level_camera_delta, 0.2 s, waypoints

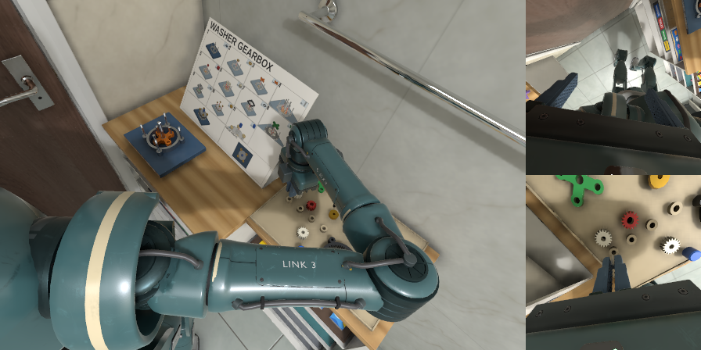R 124 617 387, 1 100 1, 37 0 -93, 6. L -593 226 286, 0 100 0, 100 0 2, 110. Base. Camera 679, 6 82 57, 100 -8 0

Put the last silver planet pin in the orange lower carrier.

R486470503500502500494 L500500500 B500500500
